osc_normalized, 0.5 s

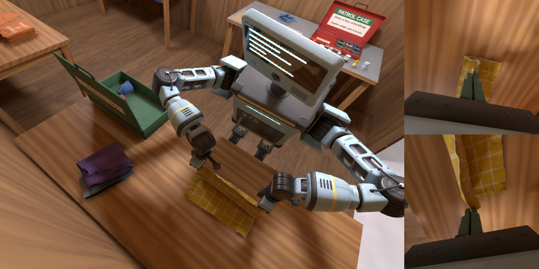R 449 -114 144, -7 1 -100, 100 3 -7, 2. L 434 198 129, 4 1 -100, 100 2 4, 2. Base. Camera 822 49 941, -53 -26 -81, -57 81 11

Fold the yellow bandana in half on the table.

[-0.233, -0.011, 0.123, -0.004, -0.138, -0.011, 1.00, -0.219, -0.004, 0.124, 0.001, -0.082, -0.173, 1.00, 0.000, 0.000, 0.000]
